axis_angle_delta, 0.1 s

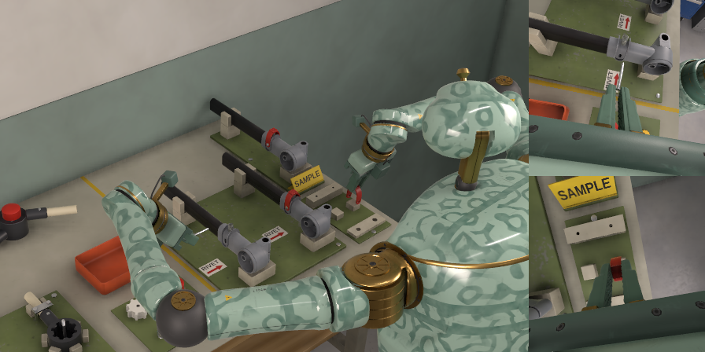R 503 -167 65, 34 0 -94, 1 -100 0, 14. L 540 290 117, 0 -69 -72, -100 -1 1, 6. Base. Camera -529 1110 1249, 59 -56 -59, -66 -75 5

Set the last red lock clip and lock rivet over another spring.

right position: 0.1 0.6 3.3; rotation: 0.00 0.01 1.00 5.0; gripper: 0.0
left position: 0.0 0.0 0.0; gripper: 0.0
base: 0.0 0.0 0.0
